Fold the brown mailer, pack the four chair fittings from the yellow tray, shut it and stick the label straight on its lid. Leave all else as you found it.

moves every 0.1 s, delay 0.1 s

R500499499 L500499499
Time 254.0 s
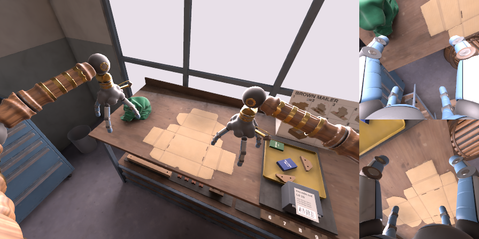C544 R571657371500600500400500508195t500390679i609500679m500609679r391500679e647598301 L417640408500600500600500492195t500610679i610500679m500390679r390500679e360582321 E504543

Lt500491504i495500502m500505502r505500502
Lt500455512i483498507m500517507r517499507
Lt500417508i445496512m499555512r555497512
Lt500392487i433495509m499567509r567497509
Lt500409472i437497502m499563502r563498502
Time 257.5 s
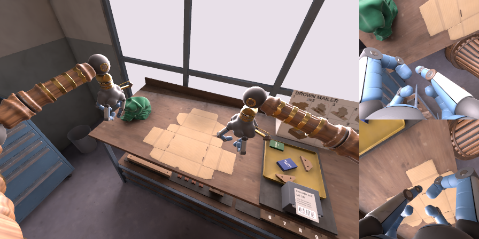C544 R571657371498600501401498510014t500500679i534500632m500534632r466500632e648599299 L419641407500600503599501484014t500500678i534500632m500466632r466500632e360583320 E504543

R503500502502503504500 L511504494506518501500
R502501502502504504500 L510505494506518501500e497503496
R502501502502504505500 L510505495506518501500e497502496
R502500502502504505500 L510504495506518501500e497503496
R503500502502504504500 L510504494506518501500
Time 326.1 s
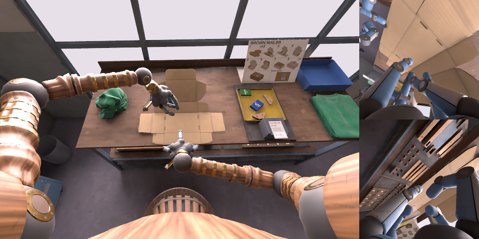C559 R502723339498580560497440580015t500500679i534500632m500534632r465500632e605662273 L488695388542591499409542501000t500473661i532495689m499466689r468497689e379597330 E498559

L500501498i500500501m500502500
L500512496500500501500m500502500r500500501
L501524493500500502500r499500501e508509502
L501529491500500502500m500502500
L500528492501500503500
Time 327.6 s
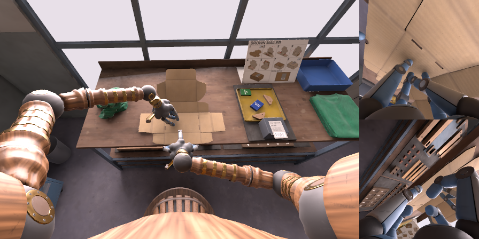C559 R502723340498580560497440580015t500500679i534500632m500534632r465500632e605662274 L487720384538592500408538501000t500473661i532492689m499463691r469493689e385609330 E498559

Li501504500r498505501
L504511497i500505500r498506501
R501498500 Li500506500r498507501
R501491501 Lr497507501
R501484504 Lt500498498i500506500r497508501
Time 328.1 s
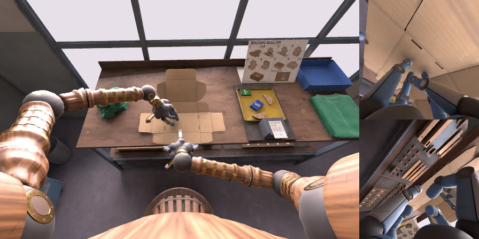C559 R502721341498580560496440580015t500500679i534500632m500534632r465500632e605662274 L487720384539592500408539501000t500473661i532492689m499465690r470494689e385609329 E498559

R500481508 Li500506500
R500482511 Li499507500r496508501
R500485513 Lt500499499r496508501
R501487515 Li498507500
R501489517 Lt500499499r495509501
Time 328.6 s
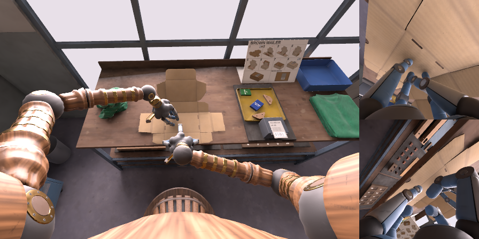C559 R502713347498580560496440580015t500500679i534500632m500534632r465500632e604662275 L487720384539592500408539501000t500474662i532494689m499465690r470495689e385609329 E498559

R501491518 Lt500499499i499507500
R501494519499500500500
R501497519497500500500 Lt500499499r495509501
R500499519496500500500 Lt500497497i499507500
R500501519496500500500 Lt500496497r494509501
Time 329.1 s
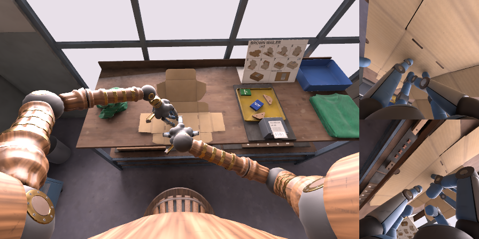C559 R502710357498582556496443582015t500500679i534500632m500534632r465500632e599664277 L488720384539592500408539501000t500474662i532494689m499465690r469495689e385609329 E498559

R501502514497500500500e490503499 Lt500496496
R501502508498500500500 Lt500499499
R501502505499500501500 Lt500498498r494510501
R501501503 Lt500499499
R501498490503500500500 Lt500499499i499507500r495510501
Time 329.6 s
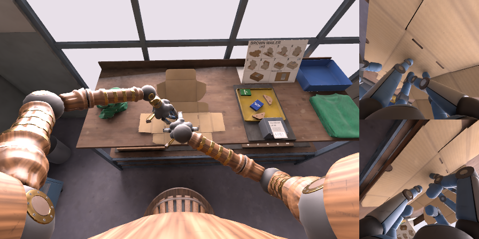C559 R503712362498585553497447585015t500500679i534500632m500534632r465500632e595665277 L488720384539592500408539501000t500473661i532494689m499465690r468496689e385609329 E498559

R500495475506500500500 Lr496510501
R501499468506500501500 Lr497510501
R501505468504500500500 Lt500499499
R503509470502499500500 Lr496510501
R507511471501498500500 Li500507500r495510501
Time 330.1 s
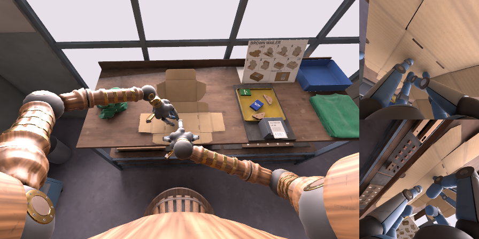C559 R503712347497580560496439579015t500500679i534500632m500534632r465500632e605662275 L488720384539592500408539501000t500474662i532495689m499465690r469496689e385609329 E498559

R511511472500497500500
R513508475499496500500
R510505484
hold
hold
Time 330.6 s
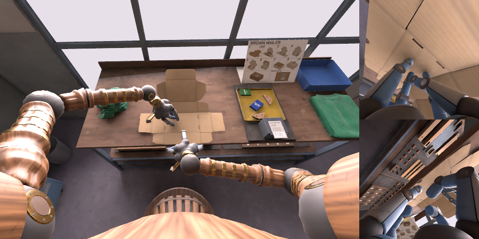C559 R507716336494579560493439579015t500500679i534500632m500534632r465500632e613657275 L487720384539592500408539501000t500474662i532495689m499465690r468497689e384609329 E498559

hold
hold
hold
Lr494510502
R500499501 Li500506501
hold
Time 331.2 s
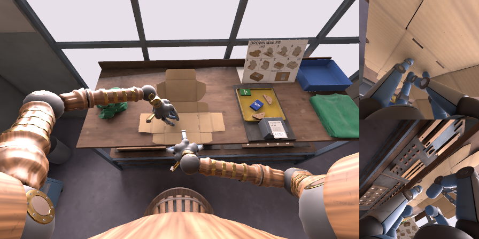C559 R507716337494580560493440579015t500500679i534500632m500534632r465500632e613658275 L488720384539592500408539501000t500474662i531495690m499465690r469497690e385609329 E498559

Lr495510501
Li502506501r493510501
Li504506501r497510500
R502498501500496500500 L502508501499499503500i503506501r495510501
R506495502501488500500 L506499507499498504500i501506500r491510501
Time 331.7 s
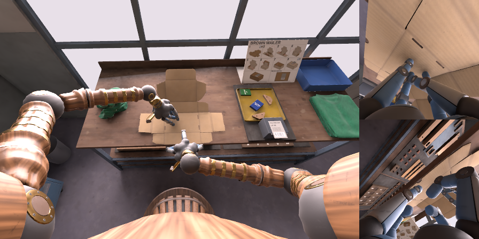C559 R507716337493580560491440579015t500500679i534500632m500534632r465500632e615657276 L488720384538592500408538501000t500474662i532496690m499465690r470497689e386609330 E498559

R510493504502483500500 L506495509500497504500i503505500
R511492504502481501500 L504496505i502500500r490505501
R510491502502481501500 L502497500i500495500r491504501
R510491502501481501500 Lr495493501
R512493503501481501500 Li498496499r497491501
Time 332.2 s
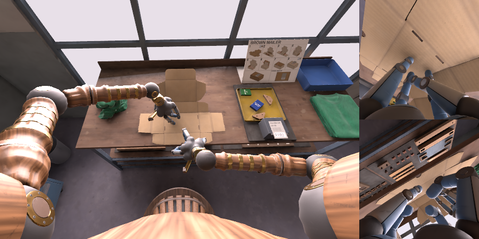C559 R512711338472578557465437570015t500500679i534500632m500534632r465500632e632639285 L489718386535594501406535498000t500474662i533496690m499465690r467506690e387607331 E498559

R514494504501481502500 Lr497491500
R516495504501481502500
R518496505501481501500 Lr500498500
R521498505501481501500 L500500499r502499499
R523499505500481502500
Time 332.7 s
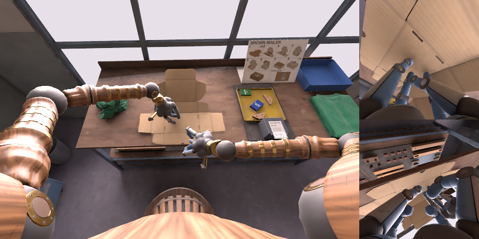C559 R520709340453576545445435552015t500500679i534500632m500534632r465500632e647613295 L489718386535594501406535498000t500474662i532495689m499465690r465496690e387607331 E498559

R525499505500481502500 L500498493500500503500e505493506
R525499505501481502500 L502495483499500508500e509485512
R525500506501481501500 L503497482500499508500e510489511
R526500506500481501500 L502506490500500505500
R525501506500483501500 L499509497
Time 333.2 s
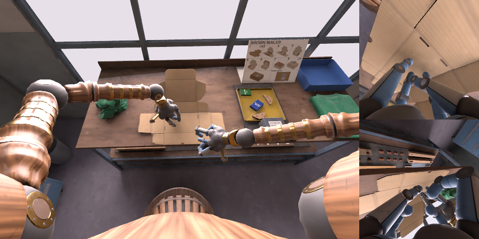C559 R533708343438574526432433529015t500500679i534500632m500534632r465500632e651587305 L490718381526597501403526498000t500474662i532495689m499465690r468496689e390603335 E498559

R522502506500488501500 L498508499
R518503504500492501500 L499507498r501501500
R512503501500495501500 L499509498i499501500r502502500
R505501501 L500511498i499502500
Lr500503500
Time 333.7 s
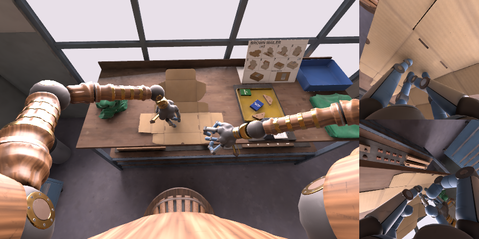C559 R542710345433572518430431519015t500500679i534500632m500534632r465500632e652580308 L489720382526597501403526498000t500474662i533493689m499465690r469494689e391604335 E498559

Li499503500r499504501
hold
Li498504500
Lr497505501
R502500501 Lr500505500
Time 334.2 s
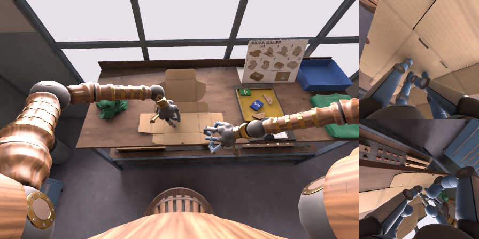C559 R542710345434573518430431519015t500500679i534500632m500534632r465500632e652580308 L490720382526597501403526498000t500474662i533493690m499465690r470495690e391604335 E498559

R506501502500499501500 Li498505500r497505500
R508502501500498501500e503502495 Lr496505500
R508502500e503504494 Lr496506501
R509503501500498500500e505503492
R509503501e503504494 Li499505500
